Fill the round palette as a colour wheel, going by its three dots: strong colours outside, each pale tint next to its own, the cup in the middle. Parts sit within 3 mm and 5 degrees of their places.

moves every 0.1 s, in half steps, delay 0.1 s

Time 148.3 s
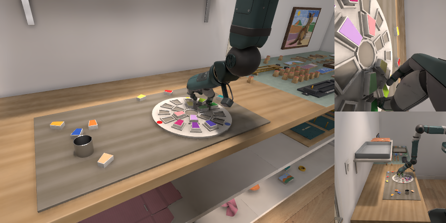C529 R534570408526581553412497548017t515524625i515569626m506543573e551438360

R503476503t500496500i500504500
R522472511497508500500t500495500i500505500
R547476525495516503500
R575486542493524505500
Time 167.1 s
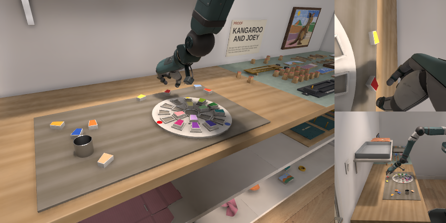C529 R508565429521579558407497538017t515524625i515569625m506543574e545442357

R501518498511494496500
hold
R500500500500500500500
hold
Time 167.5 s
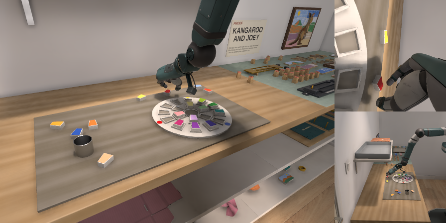C529 R508568429520574564406497533017t515524625i515569625m506543574e544447357

hold
R487504502500498500500
R478510504503496500500
R482516503
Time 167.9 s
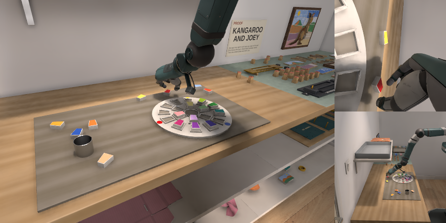C529 R507569429520574564405497533017t515524625i515569625m506543574e544447356

R493518499t500506499i500496500
R498514499
R500510500t500506500
Rt500504500i500496500
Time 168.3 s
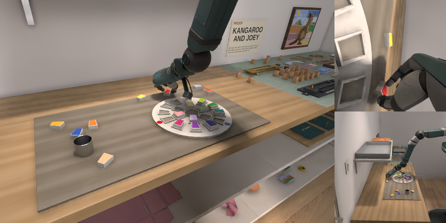C529 R505572430519574565405497532011t515529624i515566625m506543574e543452356

R500502500i500496500
Rt500504500i500496500
R500500500497502500500t500501500i500499500
R500498503482512506500t500504499i500496499m500500499
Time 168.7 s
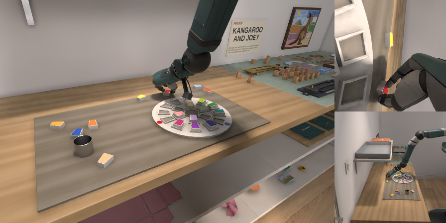C529 R505572430519574564405497532007t515531625i515564626m506543574e543452356

R500496506466526515500m500500497
R501494511449546528500t501506498i501494498
R502496513442562537500i501494499m500500497
R504496511445572542500m500500497
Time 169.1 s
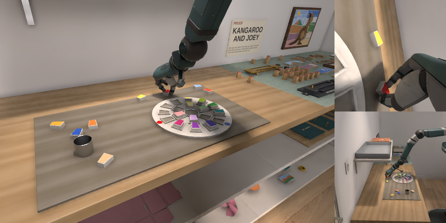C529 R505572430519591537416496554006t515532624i515563625m506544571e544450357

R505498510455576546500m500500497
R508500507465578549500m500500497
R510502504472576550500
R509502502482562545500
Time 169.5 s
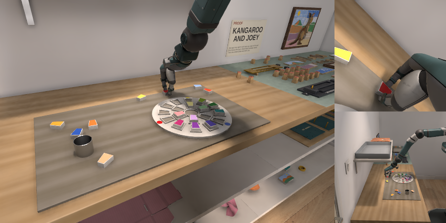C529 R506572430495600501458497591006t515532624i515563626m507544568e547450358

R507500501491544535500
R504488498496524520500
R503470497
R500460482500498500500
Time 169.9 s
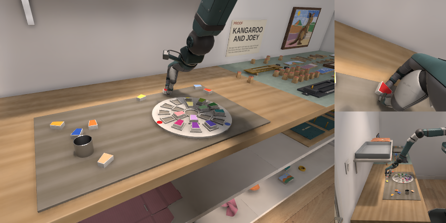C529 R506571430474597499486497599006t516532624i515563626m507544567e549449359

R499460459501492496500
R497468424502484491500
R497476391502478489500
R497486370502474489500
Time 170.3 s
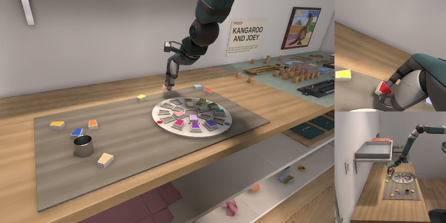C529 R506563419478598498478497597006t516532624i515563626m507544567e547437357

R495492363502472489500
R495502363502470489500
R494508373504470490500
R496520401502476491500
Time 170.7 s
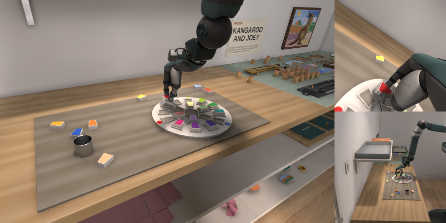C529 R506562391486599497459497591006t516532624i515563626m507544567e541426352

R497528436501484496500
R496522468500492497500
hold
hold
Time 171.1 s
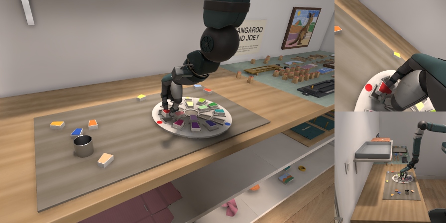C529 R506566380490599498450497586006t516532624i515563626m507544567e536428349

hold
hold
hold
R503506500499504502500
R506512502497506503500
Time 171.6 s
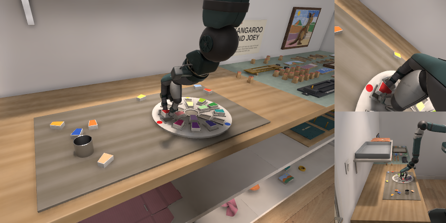C529 R506566380490599497450497586006t516532624i515563626m507544567e536428348

R506516502
R502514501
R500512500
R500508500
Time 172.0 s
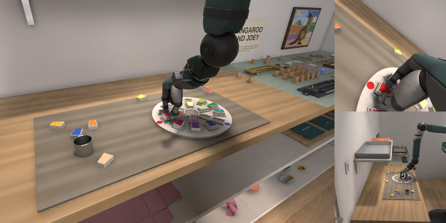C529 R506569380489599496452498588006t516532624i515563626m507544567e536430349

R500504500
Rt500503500i500496499m500500499
Rt500501500i500499500
Rt500499500i500501500m500500501
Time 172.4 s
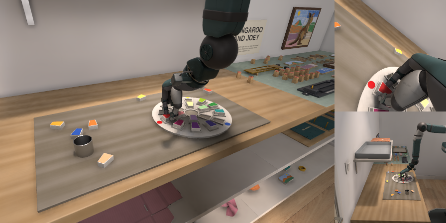C529 R506570380489599497452498588007t515532624i515563626m507544567e536431349

Rt500497500i500503500m500500501
Rt500495500i500505500
Rt500494500i500506500m500500502
Ri500504500
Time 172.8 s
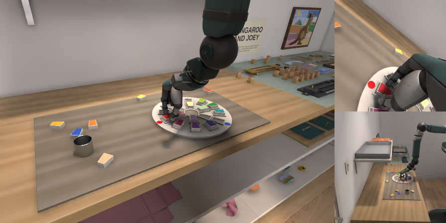C529 R506570380489599497452498588012t515528624i515567626m507544568e536431349

Rm500500502
Rm500500502
Rm500500502
Ri500499500m500500502
Rm500500502
Rm500500502
Rm500500502
hold
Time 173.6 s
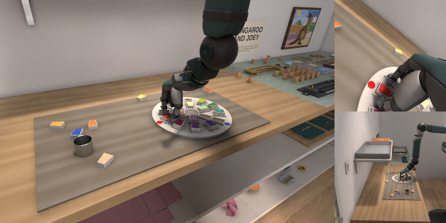C529 R506570380489599497452498588016t515525624i515569626m507543573e536431349

R500498500
R500488500
R502476501t500495500i500505500
R508470509501498498500
R516472522504498495500
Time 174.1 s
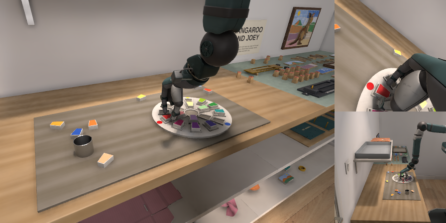C529 R506567380489599497452498588018t515524624i515570626m507543574e536429349

R532478546506494490500
R547484568509492484500
R561488588513490479500
R571492599515486476500
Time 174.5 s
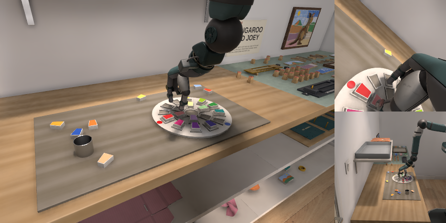C529 R512563389496600501449497586024t515520624i515574626m507543574e542425351

R575498605517484475500
R577502607518484476500
R578506605519484475500
R577510601521484476500
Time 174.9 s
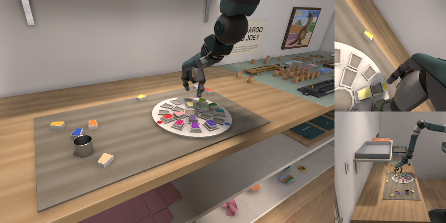C529 R528562411513598513439497580024t515520624i515574626m507543574e553427358

R570512593521486479500
R561516577520488480500
R543522554515490486500
R526526534509494489500
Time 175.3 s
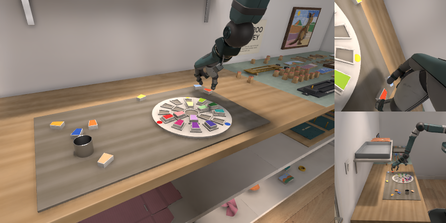C529 R542565430526592528431497572024t515520624i515574626m507543574e561434363

R512516516
hold
R501500498
hold
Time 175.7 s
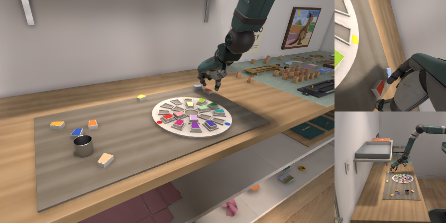C529 R546568435529590533429498570024t515520624i515574626m507543574e563439364

R499502502
R492506506
R487510512500498500500
R488514511
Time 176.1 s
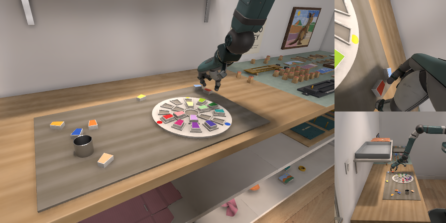C529 R546568435529590533429498570024t515520624i515574626m507543574e563440364

R495518503t500506500i500494500
R500516500
R500508500i500493499
Rt500504500i500493499
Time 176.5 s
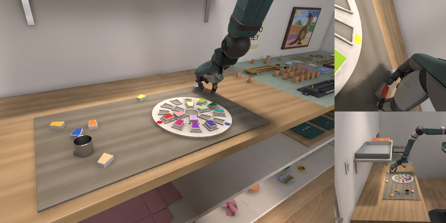C529 R544572437529590533428498570018t515524624i515570626m507543574e563444365

R500502500t500504500i500496500
Rt500503499i500497499
R500500500499502502500t501505499i501495499m500500497
R502500501493510508500
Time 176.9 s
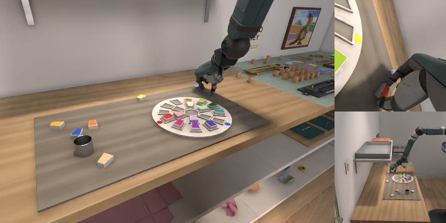C529 R544572437529590533428498570015t515525625i515567626m507543574e563445365

R502500504487520515500t501506499i501493499m500500497
R503500505478538528500m500500497
R505500507473556540500
R508500507475566547500i500494499m500500497
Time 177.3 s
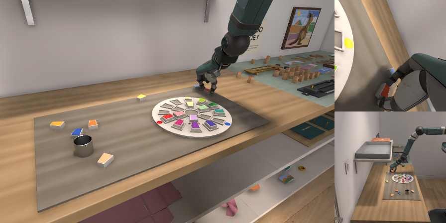C529 R544572437523595521440497580014t515525624i516566626m507544570e564444365

R509500505481570550500
R510502501487570552500
R510504498492570554500
R510504498501568557500
